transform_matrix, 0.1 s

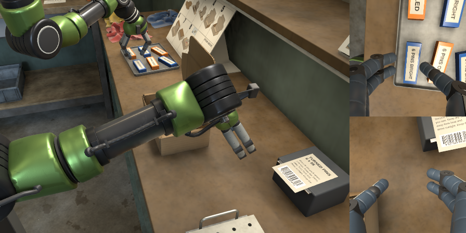R 523 -98 123, 50 6 -86, 0 -100 -7, 60, tips 0 -39 145, 12 37 146, -12 38 146. L 408 542 66, -5 14 -99, 99 10 -4, 36, tips 0 27 145, 12 -25 146, -12 -26 146. Base. Camera 247 -534 554, 23 77 -60, 96 -29 0
right matrix: 0.866 -0.004 0.500 0.523 -0.041 -0.997 0.062 -0.098 0.499 -0.075 -0.864 0.123; gripper: 0.060; thumb: 0.000 -0.039 0.145; index: 0.012 0.037 0.146; middle: -0.012 0.038 0.146
left matrix: -0.096 0.994 -0.052 0.408 0.985 0.103 0.138 0.542 0.142 -0.038 -0.989 0.066; gripper: 0.036; thumb: 0.000 0.027 0.145; index: 0.012 -0.025 0.146; middle: -0.012 -0.026 0.146
base: 0.000 0.000 0.000

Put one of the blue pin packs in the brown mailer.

right matrix: 0.866 -0.004 0.500 0.524 -0.041 -0.997 0.062 -0.098 0.498 -0.075 -0.864 0.123; index: 0.012 0.038 0.146
left matrix: -0.097 0.994 -0.052 0.414 0.985 0.103 0.138 0.536 0.143 -0.038 -0.989 0.055; index: 0.012 -0.026 0.146
